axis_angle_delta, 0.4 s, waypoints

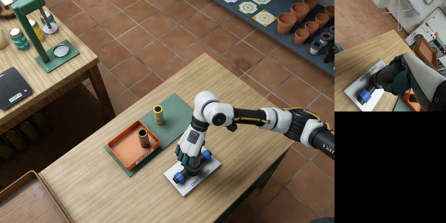R 443 -385 986, -1 0 -100, 51 86 0, 46, tips 15 17 124, 22 77 125, 4 79 125, -13 72 121, -28 73 109. Base. Camera 472 69 2012, 6 -53 -84, -100 -3 -5

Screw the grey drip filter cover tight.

position: 0.1 0.2 0.0; rotation: 0.00 -0.01 -1.00 42.0; gripper: 3.1; thumb: 0.3 2.8 -0.7; index: -0.1 -1.6 -0.3; middle: 0.0 -1.3 -0.3; ring: 0.0 0.0 0.0; little: 0.0 0.0 0.0
base: 0.0 0.0 0.0
